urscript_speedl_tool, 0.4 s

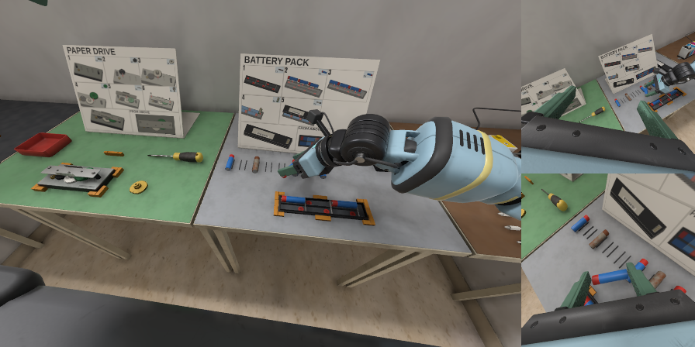R 84 354 342, -50 75 43, 66 0 76, 64. L -208 -21 213, 36 50 79, 72 38 -58, 110. Base. Camera 430, 0 75 66, 100 0 0

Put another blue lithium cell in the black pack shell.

speedl(in_tool([-0.107, -0.012, -0.092, -0.78, -0.06, 0.91]), a=5) # right
rq_move(115) # right
speedl(in_tool([0.000, 0.000, 0.000, 0.00, 0.00, 0.00]), a=5) # left
rq_move(0) # left
set_base([0.000, 0.000, 0.000])
